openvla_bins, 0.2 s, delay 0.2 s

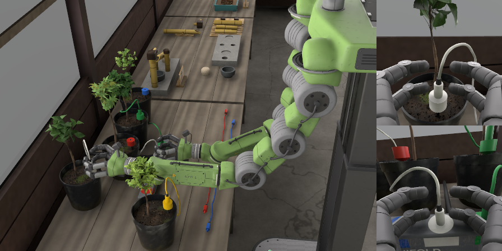R -130 86 1793, -99 -8 13, 16 -52 84, 28, tips 18 -22 131, 18 22 131, -18 22 131, -18 -22 131. L -346 114 1559, -95 -14 26, 30 -54 79, 27, tips 18 21 131, 18 -22 131, -18 -22 131, -18 22 130. Base. Camera 1969, -4 -83 -56

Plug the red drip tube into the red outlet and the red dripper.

133 128 127 128 128 128 55 128 128 128 128 128 128 128 128 128 128 128 128 133 129 127 128 128 128 54 128 128 128 128 128 128 128 128 128 128 128 128 128 128 128
